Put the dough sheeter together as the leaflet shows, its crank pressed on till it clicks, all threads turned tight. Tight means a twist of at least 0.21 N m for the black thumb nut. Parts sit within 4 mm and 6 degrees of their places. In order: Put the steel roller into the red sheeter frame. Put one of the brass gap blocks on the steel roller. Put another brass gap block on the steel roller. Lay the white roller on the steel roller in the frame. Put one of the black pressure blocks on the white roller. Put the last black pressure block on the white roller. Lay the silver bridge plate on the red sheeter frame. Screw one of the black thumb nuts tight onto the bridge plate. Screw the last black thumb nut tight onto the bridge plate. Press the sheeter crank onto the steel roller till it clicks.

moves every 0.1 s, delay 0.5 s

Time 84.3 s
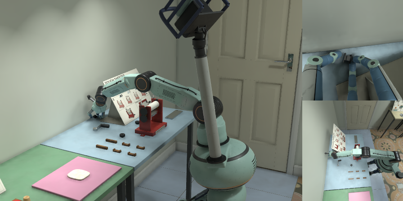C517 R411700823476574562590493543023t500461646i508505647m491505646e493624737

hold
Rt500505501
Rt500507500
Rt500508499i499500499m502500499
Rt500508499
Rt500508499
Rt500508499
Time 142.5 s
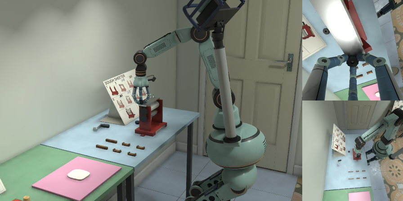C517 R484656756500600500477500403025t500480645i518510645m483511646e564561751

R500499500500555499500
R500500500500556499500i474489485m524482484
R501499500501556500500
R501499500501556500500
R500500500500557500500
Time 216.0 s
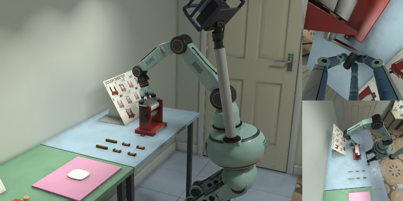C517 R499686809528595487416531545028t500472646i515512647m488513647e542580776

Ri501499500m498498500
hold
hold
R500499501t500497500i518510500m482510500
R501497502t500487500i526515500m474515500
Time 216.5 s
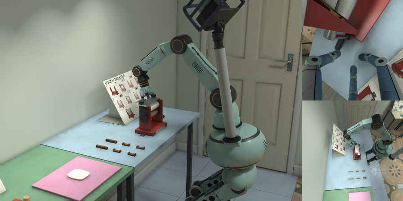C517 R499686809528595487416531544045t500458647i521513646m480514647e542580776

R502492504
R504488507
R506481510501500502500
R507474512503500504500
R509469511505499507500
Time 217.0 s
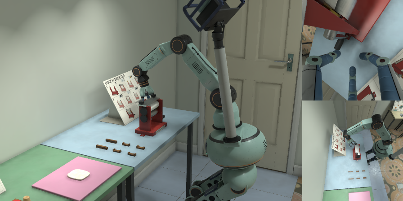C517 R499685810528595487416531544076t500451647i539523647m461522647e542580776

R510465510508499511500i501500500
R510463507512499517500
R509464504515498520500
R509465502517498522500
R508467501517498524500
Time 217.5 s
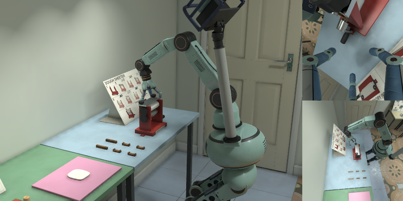C517 R502674815521597491414523545093t500446647i547527646m453527646e550573773

R507469501517498525500
R506470500516498524500
R506469501516498522500
R507468502515498520500
R509471503513499516500
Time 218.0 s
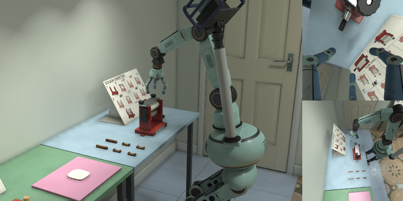C517 R506654818483597519412476542093t500445647i547527646m453527646e576557754

R509476504510501511500
R506483504507501507500
R503490503504500504500
R501495502
hold
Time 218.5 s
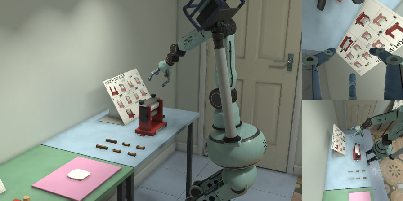C517 R509635820446572544431433525093t500445647i547527646m453527646e596554736

hold
hold
hold
hold
hold
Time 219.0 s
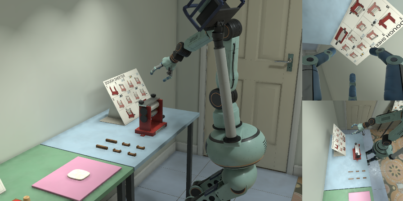C517 R511631821443567548434428522093t500445647i547527646m453527646e599555731

hold
hold
hold
hold
hold
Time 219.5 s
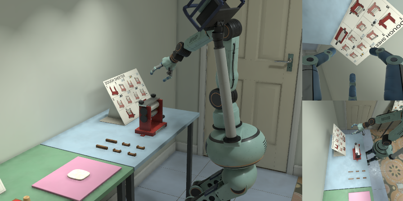C517 R511631821443567547434428522093t500445647i547527646m453527646e599555731

hold
hold
hold
hold
hold
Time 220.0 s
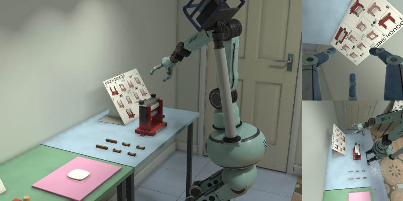C517 R511631821443567547434428522093t500445647i547527646m453527646e599555731

done
